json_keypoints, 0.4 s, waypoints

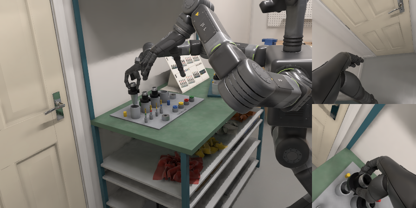R 729 -244 191, 0 0 -100, 99 -16 0, 28, tips 15 24 124, 26 67 126, 6 67 125, -10 43 56, -22 42 51. L 408 293 421, 0 0 -100, -97 -25 0, 96, tips 15 12 123, 21 -106 124, 4 -106 125, -13 -107 122, -28 -104 102. Base. Camera 180 1141 668, 27 -89 -37, -96 -27 -5
{"right": {"points": [728.9, -243.5, 310.8, 705.2, -240.3, 190.8, 752.5, -247.9, 190.8], "thumb": [14.8, 24.3, 124.3], "index": [25.8, 67.0, 125.6], "middle": [5.8, 67.5, 125.3], "ring": [-9.9, 43.2, 55.7], "little": [-21.8, 41.6, 51.0]}, "left": {"points": [408.1, 292.4, 541.4, 351.9, 278.4, 421.4, 464.3, 307.0, 421.5], "thumb": [15.1, 12.0, 123.1], "index": [21.1, -105.7, 124.2], "middle": [4.0, -106.2, 125.3], "ring": [-12.5, -106.9, 121.5], "little": [-28.1, -104.4, 102.2]}, "base": [0.0, 0.0, 0.000]}

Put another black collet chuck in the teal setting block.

{"right": {"points": [712.4, -259.9, 370.7, 696.5, -254.7, 250.7, 727.7, -265.8, 250.7], "thumb": [18.9, 61.9, 108.2], "index": [20.9, 44.2, 116.7], "middle": [5.0, 48.9, 117.3], "ring": [-10.1, 43.5, 55.5], "little": [-21.2, 41.2, 51.3]}, "left": {"points": [407.6, 292.9, 541.5, 351.4, 278.8, 421.4, 463.8, 307.5, 421.5]}}
